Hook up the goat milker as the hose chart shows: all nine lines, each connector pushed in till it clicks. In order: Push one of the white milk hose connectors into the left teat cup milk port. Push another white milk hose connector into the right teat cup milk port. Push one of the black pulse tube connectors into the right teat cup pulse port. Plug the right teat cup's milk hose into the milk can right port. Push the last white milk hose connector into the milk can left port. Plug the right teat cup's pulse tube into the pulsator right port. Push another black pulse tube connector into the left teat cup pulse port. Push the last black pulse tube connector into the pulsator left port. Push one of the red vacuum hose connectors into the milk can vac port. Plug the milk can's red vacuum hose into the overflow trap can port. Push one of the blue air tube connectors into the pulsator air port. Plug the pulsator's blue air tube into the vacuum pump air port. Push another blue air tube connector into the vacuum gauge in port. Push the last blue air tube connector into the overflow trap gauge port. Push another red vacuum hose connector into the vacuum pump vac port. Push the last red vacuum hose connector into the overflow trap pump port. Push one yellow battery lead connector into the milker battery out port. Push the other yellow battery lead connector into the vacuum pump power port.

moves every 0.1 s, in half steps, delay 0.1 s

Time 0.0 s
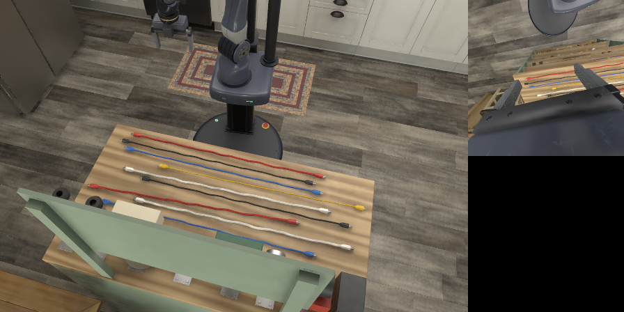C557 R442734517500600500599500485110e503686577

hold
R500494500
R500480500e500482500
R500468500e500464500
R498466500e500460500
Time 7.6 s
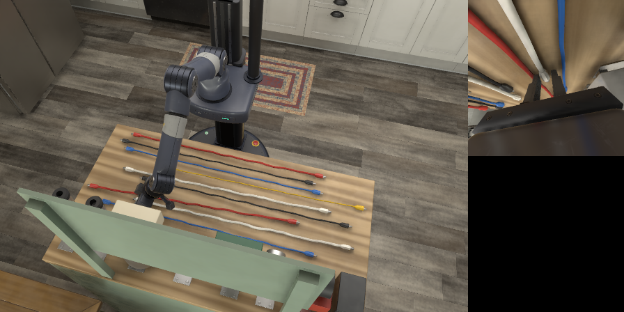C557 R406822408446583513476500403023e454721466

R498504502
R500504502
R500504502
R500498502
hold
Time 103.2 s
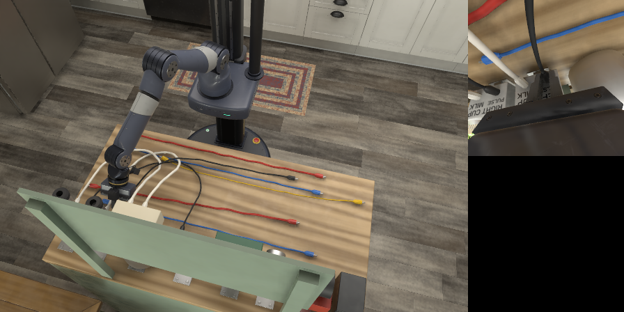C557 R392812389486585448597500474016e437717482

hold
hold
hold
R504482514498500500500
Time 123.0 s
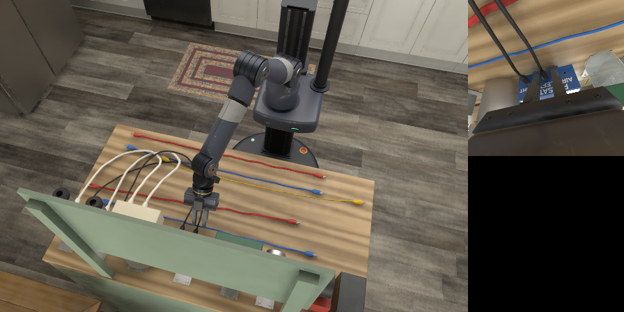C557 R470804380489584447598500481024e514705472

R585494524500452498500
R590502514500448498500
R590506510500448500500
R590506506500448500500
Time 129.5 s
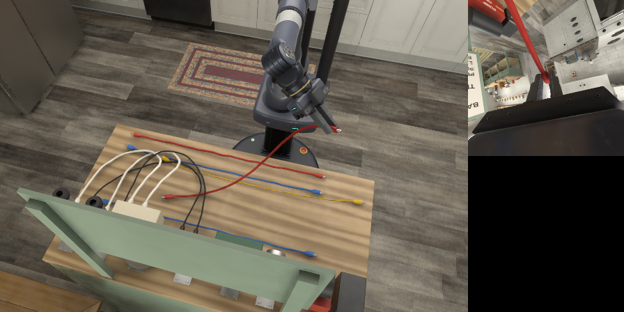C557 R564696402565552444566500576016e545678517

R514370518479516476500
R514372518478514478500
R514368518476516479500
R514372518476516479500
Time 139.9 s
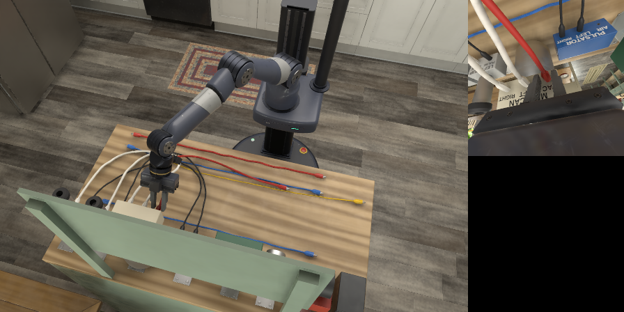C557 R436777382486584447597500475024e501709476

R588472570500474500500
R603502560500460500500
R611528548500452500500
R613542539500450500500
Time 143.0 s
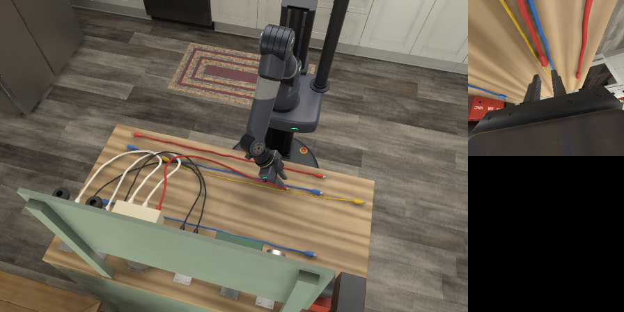C557 R543811421552584483531500595024e530694479

R500502502500500500496
R502514502500502500500
R504528502500506500500
R502534502
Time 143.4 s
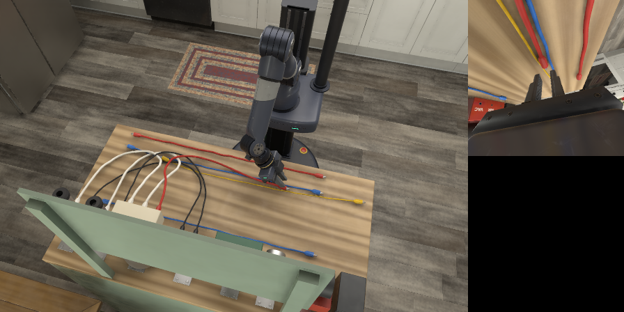C557 R544814421552584482533500595020e529695477

R502534502500504500500
R500526502
R500516502
hold
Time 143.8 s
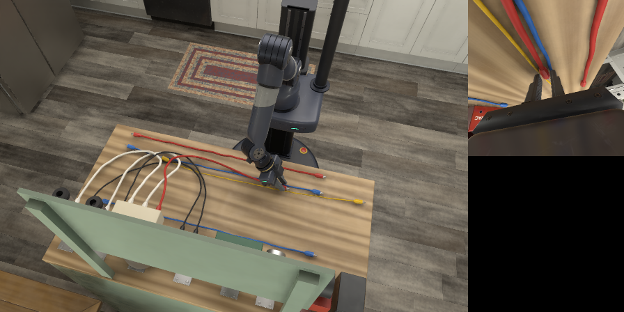C557 R544820422551584482534500594020e528698474

R500502502
hold
hold
hold
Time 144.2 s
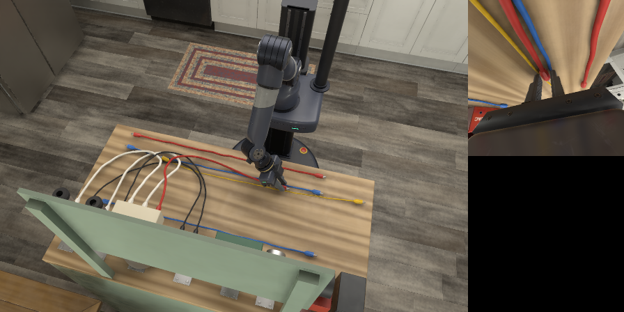C557 R544821422551584482534500594019e528698473

R500500502500500500480
hold
hold
hold
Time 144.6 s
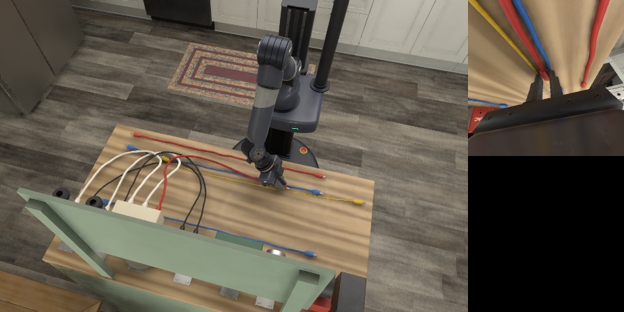C557 R544821422551584482534499594016e528698473

hold
hold
hold
R498486500
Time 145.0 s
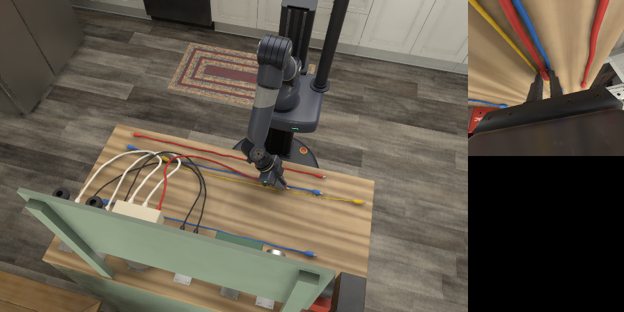C557 R544821422551584482534499594016e528698473

R494474496
R480472482
R465480469
R459496463
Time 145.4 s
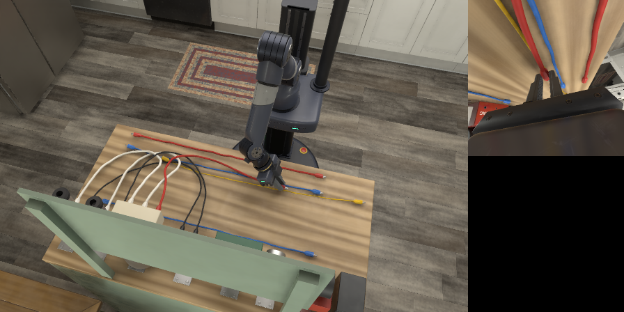C557 R540816418551584482534500594016e527697475

R461510463
R475522477
R492526492
R498516500498500502500
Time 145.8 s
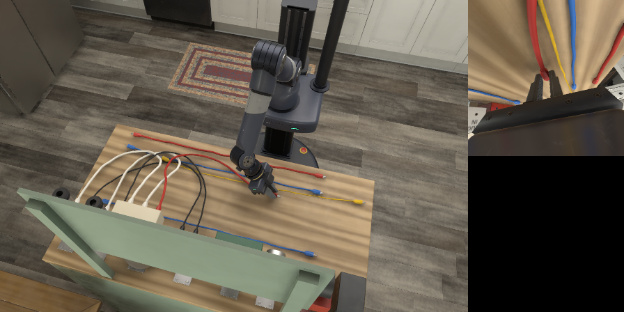C557 R534820412552584482534499594016e523702470

hold
hold
hold
hold
R500498502500500500510
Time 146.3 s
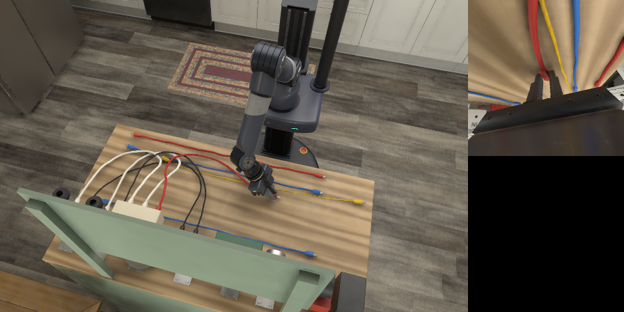C557 R534821412551584481534500594016e523703470

R500498502500500500507
hold
hold
R500502502
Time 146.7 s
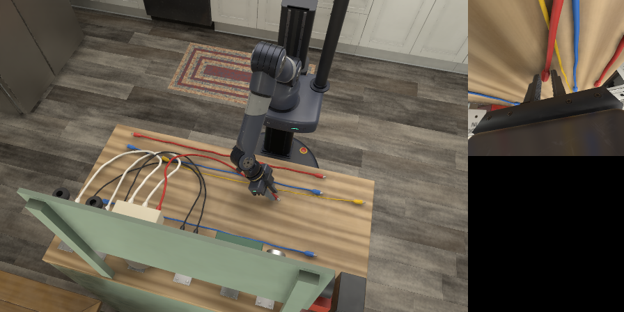C557 R534820412551584481534500594023e524702470

R500506500500498500500
R500508500
R500506500
R500504502
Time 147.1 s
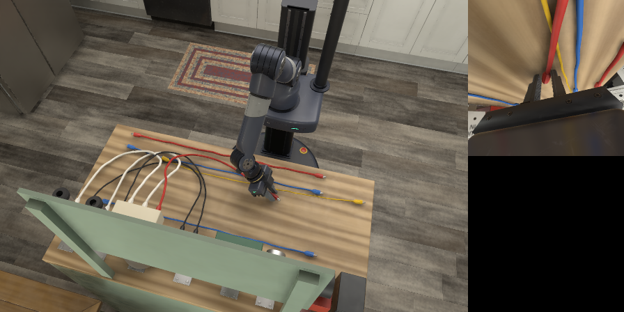C557 R534822412551584482533500594023e523704469

hold
hold
hold
R500502502500500500490
R500502502500500500490
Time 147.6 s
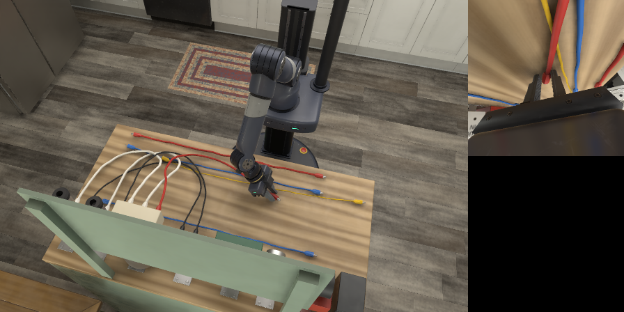C557 R534822412551584482533500594022e523704469

R500502502500500500490
R500502500500500500492
R500502500500500500492
R502502502500500500492
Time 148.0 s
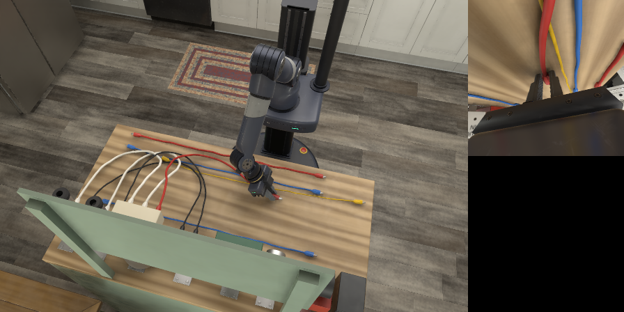C557 R534822412552584482533500594016e523704469

hold
hold
hold
R500476500
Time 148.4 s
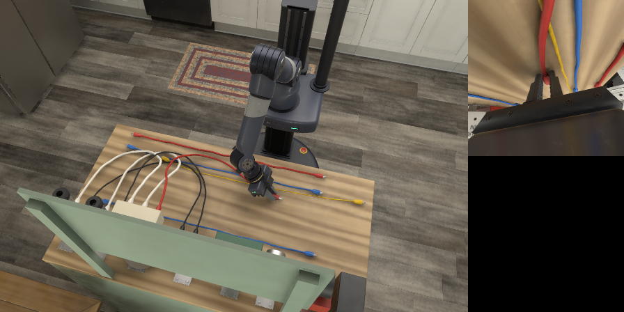C557 R534822412552584482534500594016e523704469

R498448500500504500500
R496416500500518500500
R496396500500532500500
R494384498500542500500
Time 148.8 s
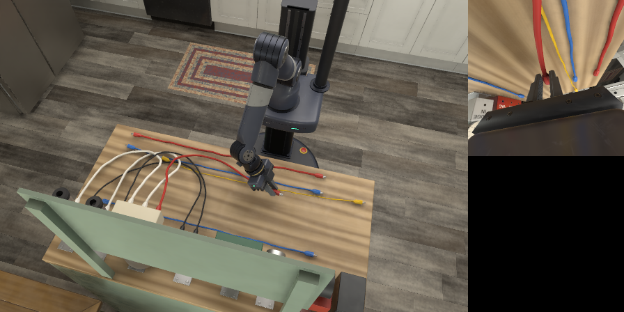C557 R533805411548584475546500589016e528694480

R492386496500544500500
R488384494500546500500
R482388492500546500500
R472392485500546500500
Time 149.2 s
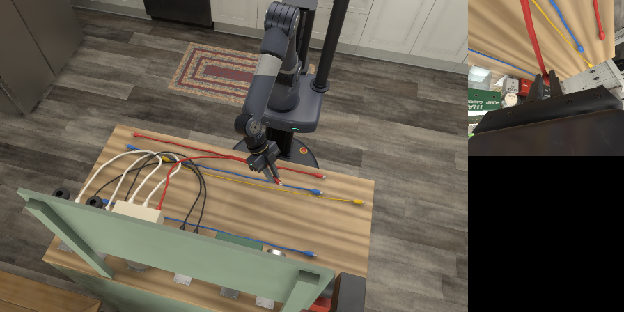C557 R531780410537584459574500567016e536683499

R461398477502546500500
R443408469502548500500
R427428462500548500500
R413458452500548500500
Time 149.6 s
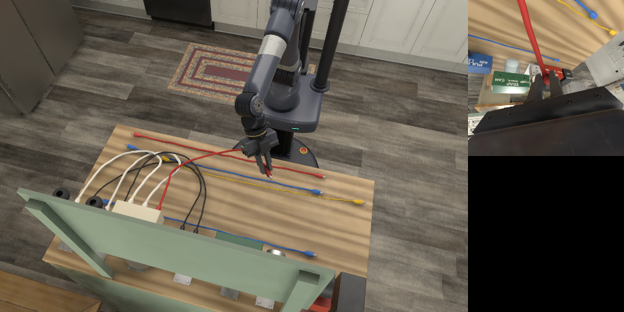C557 R519760403520584449593500537016e538681506

R405490446500546500500
R409522444500546502500
R419548446500548502500
R439574449498548502500
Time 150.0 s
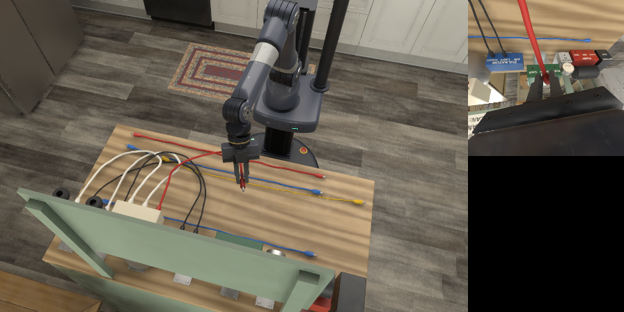C557 R499763390502584446600500503016e532685495

R455588449498546502500
R471570447500534500500
R479546442500522500500
R485522454500512502500
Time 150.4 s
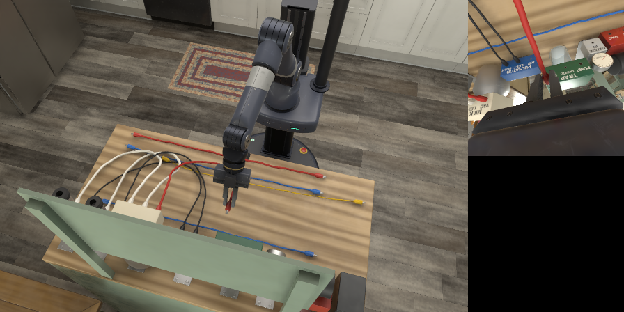C557 R492779378487584447597500476016e528693481

R491506470
R496500486
R498500496
hold
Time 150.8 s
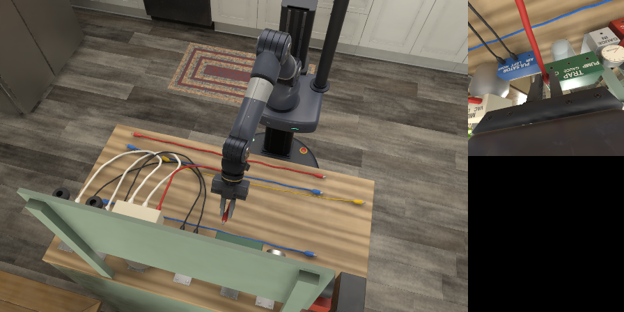C557 R490780373485584447597501474016e527696477

hold
hold
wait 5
R502514502
R506530502502500498500
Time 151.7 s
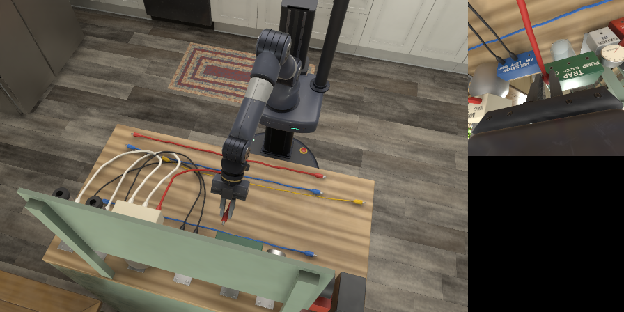C557 R490780373485584447597501474016e527696476

R510542500504500498500
R510546498
R506540496502500500500
R504532492502500500500
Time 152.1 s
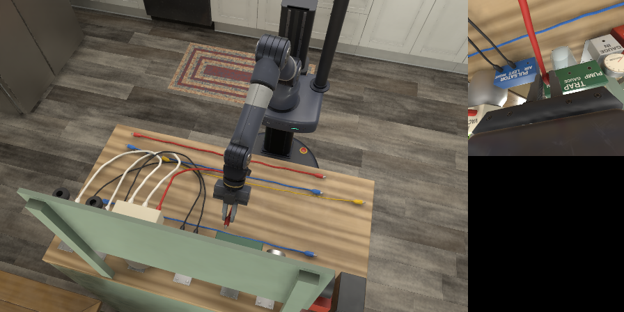C557 R492790373486585449597500474016e527700472

R502518490
R498508488
R496500488
R496498486
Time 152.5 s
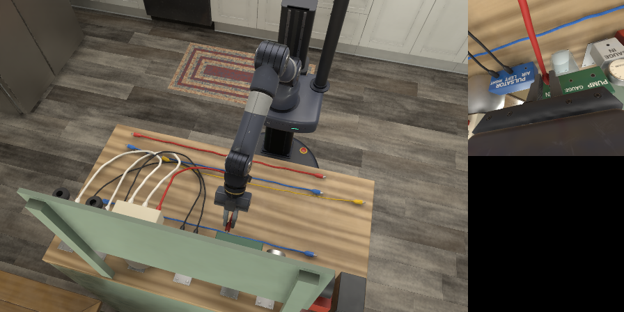C557 R492794370486585450597500474016e526702469

R496498486
R496498486
R496498484500500500500
R494498482
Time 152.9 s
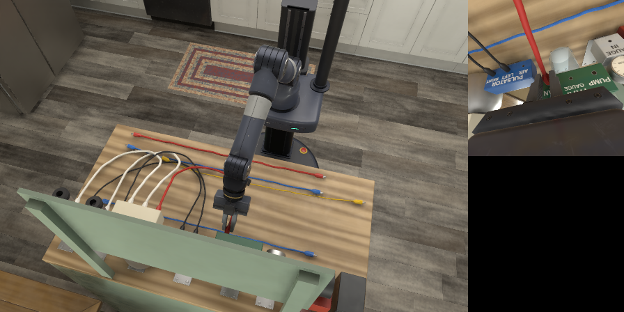C557 R492794367487586450597500474016e525705467

R494500480496500500500
R492498478
R492498478498500500500
R496496486504500500500
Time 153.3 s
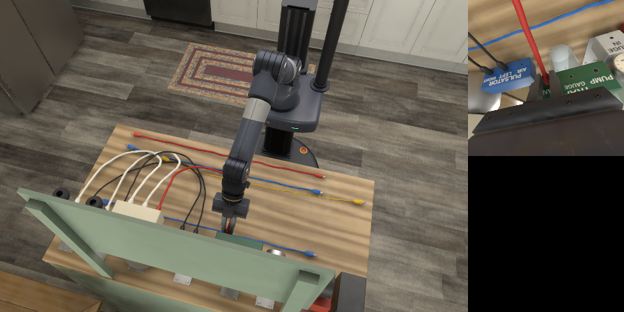C557 R491794365487586451597500474016e525707465

R496498490498500502500
R498498496492500502500
hold
hold
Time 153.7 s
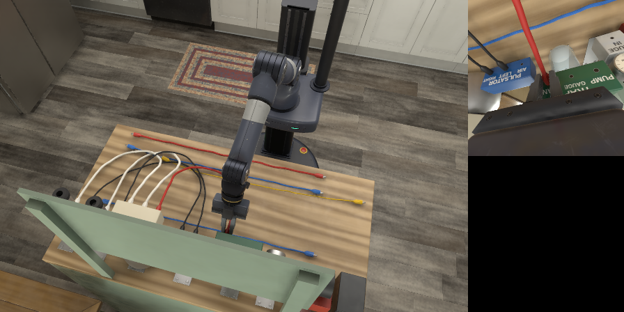C557 R491794365487586451597500474016e525706465

R500498500500500500500
hold
hold
hold
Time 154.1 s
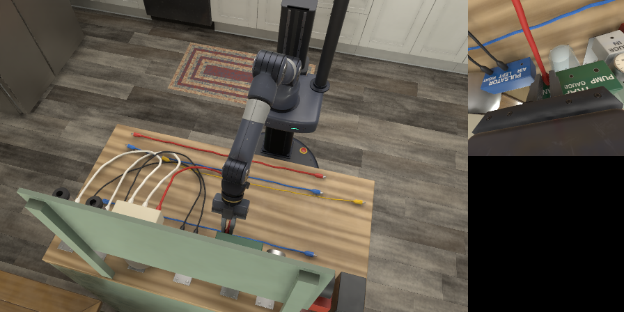C557 R491794365487587452597500474016e525706465

R500498502500500500500
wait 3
R500498502500500500510
R500498502500500500508
hold
hold
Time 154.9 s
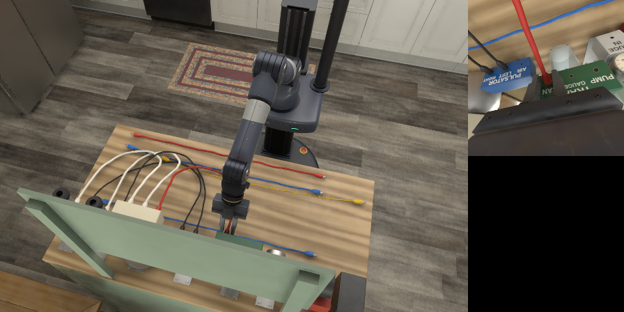C557 R491794364487587452597500474024e525706465

hold
R504488512496500500500
R509470528
R527456545498494502500
R555458557502484504500
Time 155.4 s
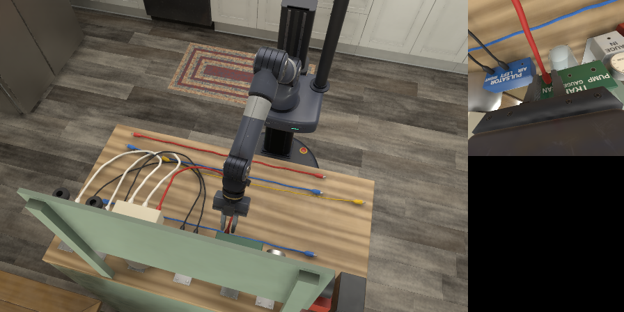C557 R492790368487586450597500475024e527700471

R571476544508472506500
R574498520512460506500
R574516496514452508500
R572524486514450508500
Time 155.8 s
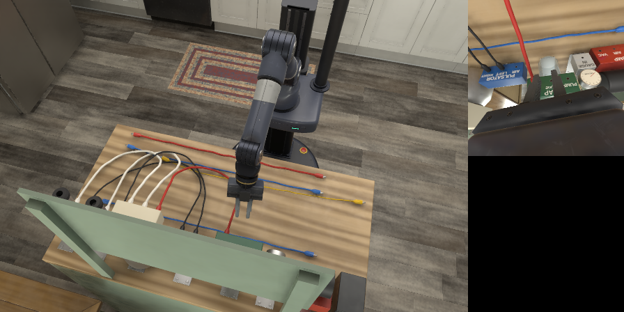C557 R508786375495588454600505499024e533696475

R570526482512452508500
R568528480512452508500
R566528479512450508500
R565530477512450508500
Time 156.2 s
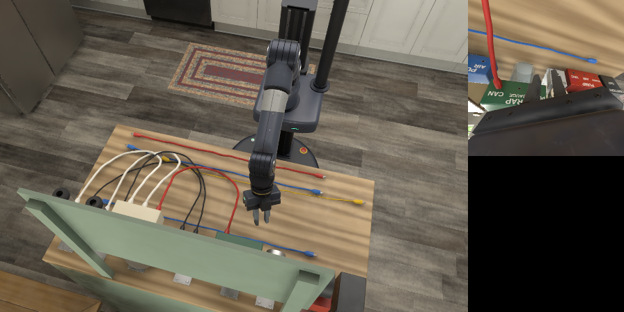C557 R523793371504593463593510537024e536702467

R563530477512452508500
R565530477512452508500
R565528477512452508500
R563526477512454508500
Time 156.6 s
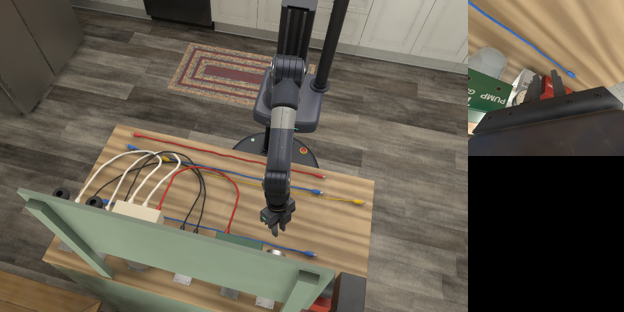C557 R538800365510596475572510569024e541711457

R563528477512452508500
R564530479512452508500
R560526481512456508500
R554524481510462506500
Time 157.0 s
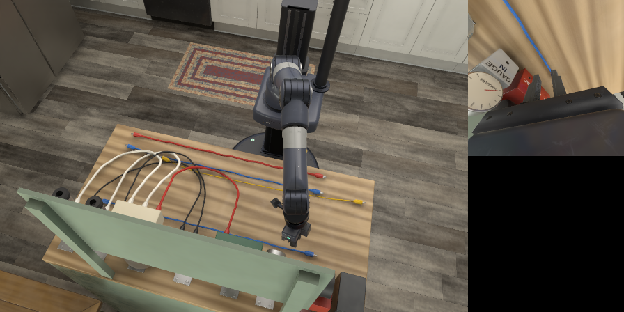C557 R552806360511599489542506591024e547726447

R542518485506474504500
R530512491502486502500
R516506496500494500500
R506502498500498500500
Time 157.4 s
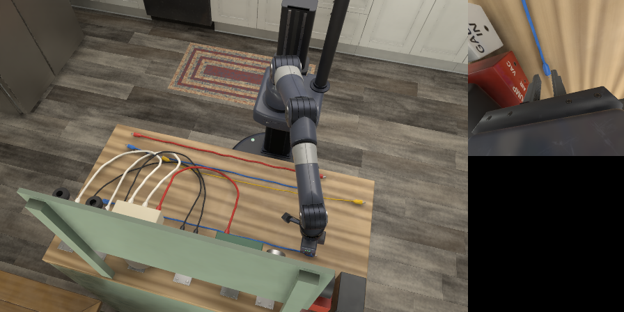C557 R561810357509599495525503597024e551735443

hold
hold
hold
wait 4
R502516506500502500497
